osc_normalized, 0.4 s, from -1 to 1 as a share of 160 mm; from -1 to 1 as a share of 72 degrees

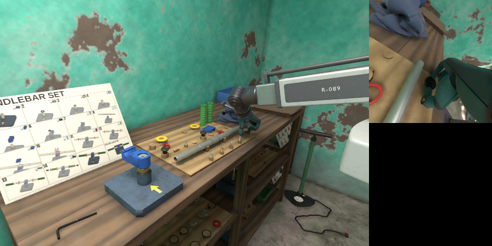R 574 4 20, 0 0 -100, 8 -100 0, 10, tips 17 27 104, 17 71 105, 7 32 71, -8 28 65, -17 31 57. Base. Camera -53 769 433, 78 -51 -36, -55 -84 2

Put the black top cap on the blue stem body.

[0.000, -0.001, 0.052, 0.000, 0.000, 0.000, 1.00, 0.000, 0.000, 0.000, 0.000, 0.000, 0.000, 0.000, 0.006, -0.005, 0.001, 0.005, -0.008, 0.000, 0.000, 0.000, 0.000, 0.000, 0.000]
